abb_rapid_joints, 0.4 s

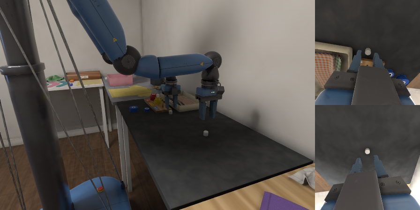R joints 4 21 73 0 -94 -94, 563 -253 863, 0 0 -100, 100 0 0, 38. L joints -22 21 65 0 -86 -68, 525 38 816, 0 0 -100, -100 0 0, 37. Torso joints 762. Base. Camera 135 -847 1151, 31 89 -32, 94 -33 -1
T_ROB_R: MoveAbsJ [4.4,20.9,73.2,0.1,-93.9,-94.3], vmax, fine, tool0;
T_ROB_R: g_MoveTo 38.1;
T_ROB_L: MoveAbsJ [-21.8,20.9,64.8,-0.1,-85.5,-67.9], vmax, fine, tool0;
T_ROB_L: g_MoveTo 36.9;
Set_torso [761.9];
Set_base [0.0,0.0,0.0];

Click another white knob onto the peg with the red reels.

T_ROB_L: MoveAbsJ [-21.8,20.9,64.4,-0.1,-85.1,-67.9], vmax, fine, tool0;
Set_base [0.0,-0.1,0.0];
